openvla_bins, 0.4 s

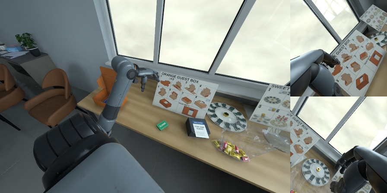R 521 142 298, 15 42 89, 31 -88 36, 30, tips 17 24 123, 26 70 125, 6 70 124, -15 70 121. L 33 -75 588, 24 59 77, -78 59 -21, 96, tips 16 13 122, 29 -101 125, 6 -106 124, -18 -106 122. Base. Head 42 44. Camera 1448, 0 -72 -69

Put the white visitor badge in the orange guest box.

128 128 128 128 128 128 79 128 128 128 128 128 128 128 128 128 128 128 128 201 118 101 139 155 138 255 128 128 128 128 128 128 128 128 128 128 128 128 128 128 128 128 128
